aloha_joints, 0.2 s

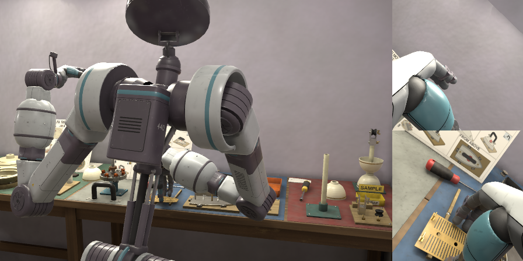R joints 58 4 -76 106 5 -96 67, 503 266 31, 0 0 -100, 97 22 0, 60, tips 22 18 153, 34 98 155, 9 98 154. L joints 10 34 78 142 76 -76 78, 377 544 560, 84 -52 -14, -54 -83 -11, 119, tips 21 13 152, 30 -130 154, 6 -130 154. Torso joints 505. Base. Camera -996 -633 677, 88 43 -20, 44 -90 0
[0.179, 0.594, 1.362, 2.484, 1.325, -1.329, 1.369, 1.00, 0.021, 0.013, 0.152, 0.030, -0.130, 0.154, 0.006, -0.130, 0.154, 1.007, 0.062, -1.330, 1.851, 0.082, -1.669, 1.164, 0.51, 0.022, 0.018, 0.153, 0.034, 0.098, 0.155, 0.009, 0.098, 0.154, 0.505, 0.000, 0.000, 0.000]

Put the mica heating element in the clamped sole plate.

[0.179, 0.595, 1.362, 2.483, 1.325, -1.329, 1.369, 1.00, 0.021, 0.013, 0.152, 0.030, -0.130, 0.154, 0.006, -0.130, 0.154, 1.006, 0.063, -1.331, 1.849, 0.080, -1.667, 1.165, 0.46, 0.022, 0.023, 0.153, 0.033, 0.098, 0.154, 0.009, 0.094, 0.154, 0.505, 0.000, 0.000, 0.000]
